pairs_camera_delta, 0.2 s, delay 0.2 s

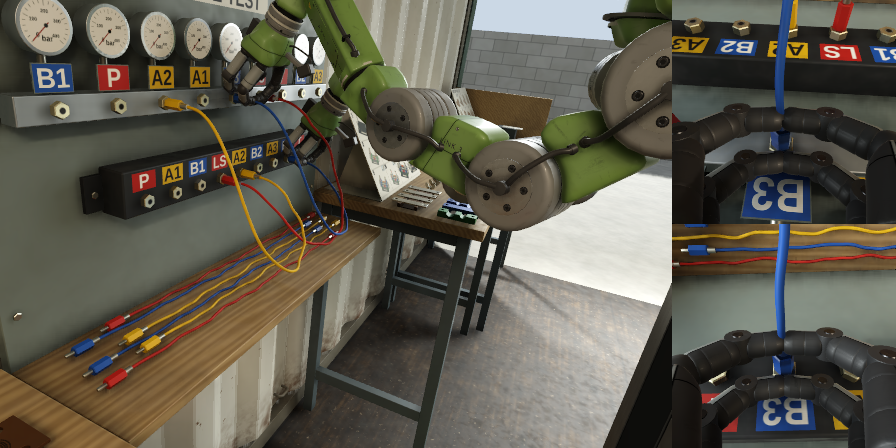R -91 -145 1024, -55 67 50, -43 28 -86, 0, tips 19 -5 129, 18 6 129, -18 5 131, -18 -5 131. L -172 -230 831, -53 66 54, -44 33 -84, 0, tips 18 5 129, 18 -7 129, -18 -5 131, -18 5 131. Base. Camera 452, 10 -93 -36

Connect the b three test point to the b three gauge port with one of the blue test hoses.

R: position x=+1 y=-1 z=-1 rotation rx=+0.2 ry=+0.0 rz=-0.2 grip=+7 thumb thumb_x=+0 thumb_y=-13 thumb_z=+1 index index_x=+0 index_y=+11 index_z=+0 middle middle_x=+0 middle_y=+11 middle_z=-1 ring ring_x=+0 ring_y=-11 ring_z=-2 | L: position x=+3 y=+0 z=-1 rotation rx=-0.2 ry=-0.3 rz=+0.0 grip=+6 thumb thumb_x=+0 thumb_y=+13 thumb_z=+0 index index_x=+0 index_y=-10 index_z=+0 middle middle_x=+0 middle_y=-11 middle_z=-2 ring ring_x=+0 ring_y=+11 ring_z=-2 | base forward=+1 left=+0 turn_left=+0.0
